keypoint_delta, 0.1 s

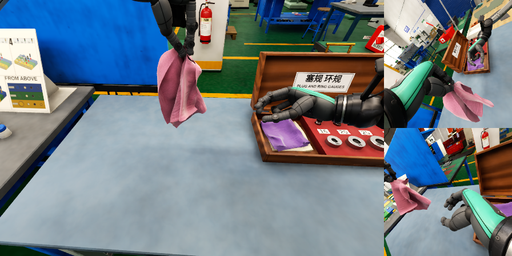R 175 264 325, -90 43 -9, -10 1 99, 26, tips 15 26 124, 23 68 125, 6 67 125, -10 40 66, -22 39 59. L -14 120 353, 23 96 14, -84 26 -47, 0, tips 15 -38 126, 24 -50 126, 4 -49 126, -10 -43 56, -22 -42 51. Base. Head 4 36. Camera 444, -1 70 72, 100 1 0

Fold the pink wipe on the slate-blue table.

R487501502499492492496492500t500500500i500500500m500500500r500500500l500500500 L498500506504501494506501489t502478492i497511496m501511494r500501501l500500500 B500500500
